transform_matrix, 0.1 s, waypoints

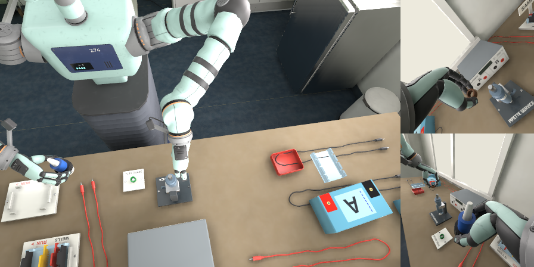R 466 -62 247, -30 54 -78, 87 48 0, 37, tips 12 14 105, 18 63 106, 3 64 106. L 503 269 218, 0 0 -100, -100 -4 0, 17, tips 13 -23 104, 18 -53 105, 3 -53 104. Base. Camera 723 285 875, -45 8 -89, 12 99 3
right matrix: -0.381 0.875 -0.299 0.466 0.685 0.484 0.544 -0.062 0.621 0.002 -0.784 0.247; gripper: 0.037; thumb: 0.012 0.014 0.105; index: 0.018 0.063 0.106; middle: 0.003 0.064 0.106
left matrix: 0.039 -0.999 0.002 0.503 -0.999 -0.039 -0.001 0.269 0.001 -0.002 -1.000 0.218; gripper: 0.017; thumb: 0.013 -0.023 0.104; index: 0.018 -0.053 0.105; middle: 0.003 -0.053 0.104
base: 0.000 0.000 0.000

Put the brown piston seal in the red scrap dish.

right matrix: -0.380 0.877 -0.295 0.466 0.690 0.481 0.541 -0.061 0.616 0.001 -0.788 0.247; gripper: 0.022; thumb: 0.013 0.024 0.103; index: 0.017 0.058 0.105; middle: 0.003 0.060 0.105
left matrix: 0.084 -0.996 0.000 0.495 -0.996 -0.084 0.000 0.346 0.000 0.000 -1.000 0.209; gripper: 0.001; thumb: 0.014 -0.032 0.102; index: 0.018 -0.046 0.103; middle: 0.003 -0.051 0.104
